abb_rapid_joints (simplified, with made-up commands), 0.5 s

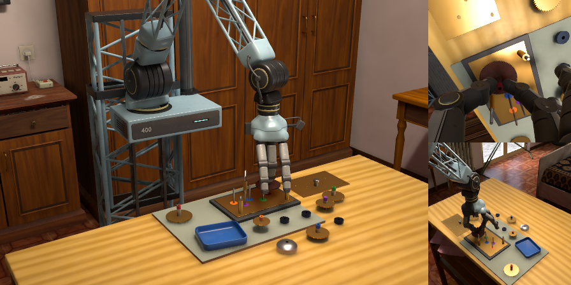R joints -6 25 9 115 -9 37 43, 638 131 82, 6 -2 -100, 93 -36 7, 5, tips 0 -16 176, 30 95 176, 0 13 178, -30 95 176. Torso joints 469. Camera 1799 -636 699, -83 43 -35, 46 89 -1
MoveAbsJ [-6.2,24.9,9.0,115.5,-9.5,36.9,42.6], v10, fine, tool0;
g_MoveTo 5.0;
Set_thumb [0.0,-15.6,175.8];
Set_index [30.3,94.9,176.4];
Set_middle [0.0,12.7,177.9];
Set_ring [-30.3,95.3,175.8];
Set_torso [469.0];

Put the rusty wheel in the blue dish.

MoveAbsJ [-5.9,23.2,9.3,114.7,-8.8,39.3,42.0], v40, fine, tool0;
g_MoveTo 0.0;
Set_thumb [0.0,-3.1,169.9];
Set_index [30.3,94.5,176.6];
Set_middle [0.0,-7.2,168.6];
Set_ring [-30.3,95.1,175.9];
